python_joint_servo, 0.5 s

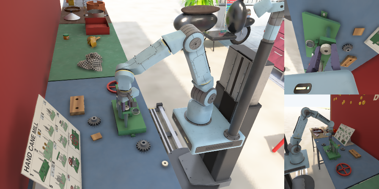R joints -24 23 -20 103 -9 65 44, 532 74 966, 1 -1 -100, 88 48 0, 26. Torso joints 437. Base. Camera 689 934 1650, -23 -79 -57, -97 24 5
arm.servo_j([-0.421, 0.400, -0.346, 1.789, -0.163, 1.137, 0.776])
arm.gripper.move(0.026)
torso.move(0.437)
base.move(0.000, 0.000, 0.000)

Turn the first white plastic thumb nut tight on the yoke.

arm.servo_j([-0.604, 0.440, -0.635, 1.798, -0.024, 1.166, 1.764])
arm.gripper.move(0.016)
